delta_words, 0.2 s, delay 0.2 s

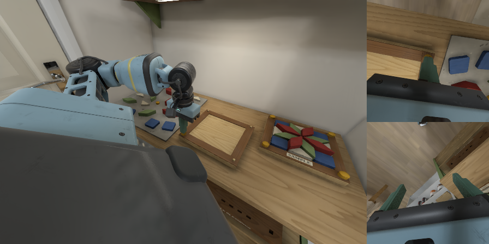R 293 142 -110, 0 100 0, -37 0 93, 110. L 0 334 369, 1 100 1, -79 0 61, 0. Base. Head 68 39. Camera 1204, 0 63 78, 100 0 0

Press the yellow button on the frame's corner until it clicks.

R right 1 away 1 tipaway 0 L left 6 up 4 away 4 ccw 5 open 40 B500500500 E499500
